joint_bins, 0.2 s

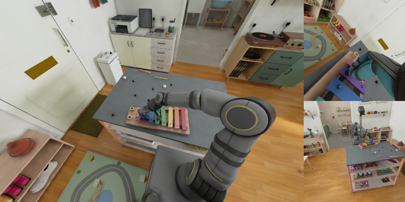R joints 19 27 62 120 15 27 -73, 321 296 83, 1 0 -100, -12 99 0, 0, tips 13 36 103, 17 45 105, 4 43 103. Torso joints 515. Base. Head 15 52. Camera 27 157 665, 59 17 -79, 26 -97 -2

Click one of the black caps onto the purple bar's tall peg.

127 119 133 121 131 138 136 28 127 119 130 128 136 129 128 135 129 128 128 128 128 128 128
